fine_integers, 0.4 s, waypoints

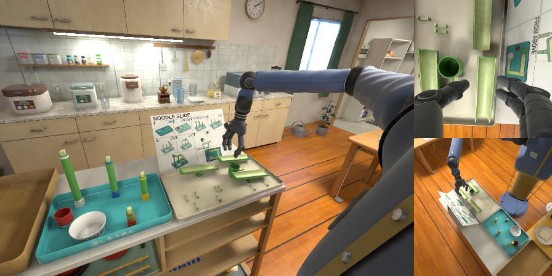R 652 -544 106, 5 13 -99, 93 -36 0, 56, tips 0 -40 177, 15 38 178, -15 39 178. Base. Camera 173 191 595, 60 -67 -44, -73 -69 5
65223,-54361,10572,-25231,-17327,-1790,5635,0,-4035,17674,1517,3844,17779,-1517,3857,17817,0,0,0

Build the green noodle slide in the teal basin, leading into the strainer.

65868,-54884,5311,-25279,-17364,-1759,5665,0,-4027,17671,1517,3930,17770,-1517,3821,17821,6,-1,0
